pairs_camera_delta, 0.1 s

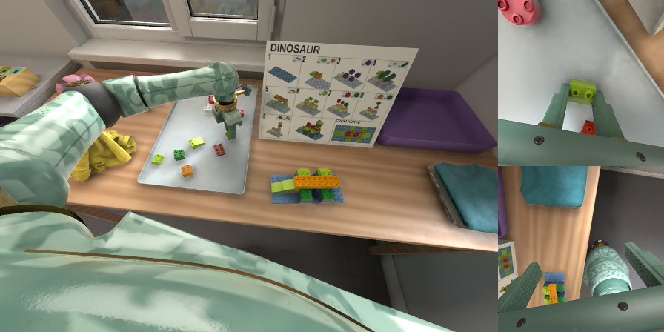R 558 10 168, 0 49 87, 24 85 -47, 110. L -68 -129 621, 1 48 87, 48 76 -43, 31. Base. Camera 508, 0 -48 -87

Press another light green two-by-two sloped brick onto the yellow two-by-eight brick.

R: position x=+0 y=+0 z=+0 | L: position x=+0 y=+0 z=+0 rotation rx=+0.1 ry=+0.0 rz=+0.0 grip=-31 | base forward=+0 left=+0 turn_left=+0.0
